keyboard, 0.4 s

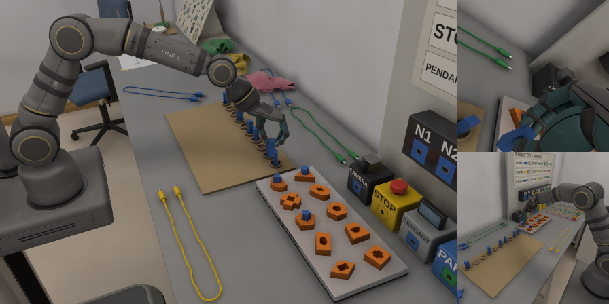R 68 519 798, 0 100 -1, 98 -1 -17, 10, tips 13 29 104, 20 52 105, 6 52 105. Base. Camera 635, -4 56 82, 100 7 0

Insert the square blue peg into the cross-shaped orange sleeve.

> d21 f7 s89 e11 x10
